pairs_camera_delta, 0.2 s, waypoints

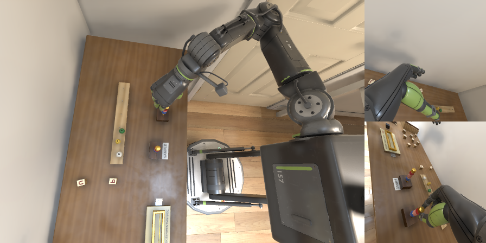R -55 -53 585, -22 22 95, -72 62 -32, 3, tips 14 33 125, 16 58 126, 7 45 70, -9 41 62, -22 41 56. L -186 293 313, -10 -86 50, 99 -11 0, 96, tips 15 12 123, 21 -106 124, 4 -106 125, -13 -107 122, -28 -104 102. Camera 662, 21 -23 -95

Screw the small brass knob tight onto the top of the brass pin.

R: position x=+1 y=+0 z=+0 rotation rx=-0.5 ry=+0.7 rz=+0.3 grip=+1 thumb thumb_x=+2 thumb_y=-2 thumb_z=-1 index index_x=-1 index_y=+2 index_z=-1 middle middle_x=+0 middle_y=+0 middle_z=-1 ring ring_x=+0 ring_y=+0 ring_z=-1 little little_x=+1 little_y=+0 little_z=-1 | L: position x=+0 y=+0 z=+0
